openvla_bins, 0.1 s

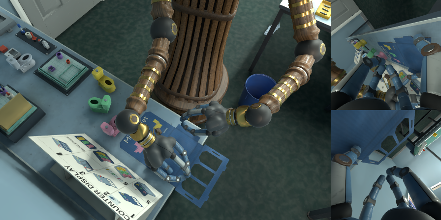R 65 228 908, 66 67 33, 52 -9 -85, 96, tips 0 -101 182, 15 0 179, 0 15 179, -15 0 179. L 83 44 1003, -81 9 58, 54 51 67, 103, tips 0 108 180, 15 0 179, 0 -15 179, -14 0 179. Camera 1007, 2 -47 -88

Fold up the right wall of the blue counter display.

128 128 128 128 128 128 137 128 128 128 128 128 128 128 128 128 128 128 128 128 129 128 128 128 128 137 128 128 128 128 128 128 128 128 128 128 128 128
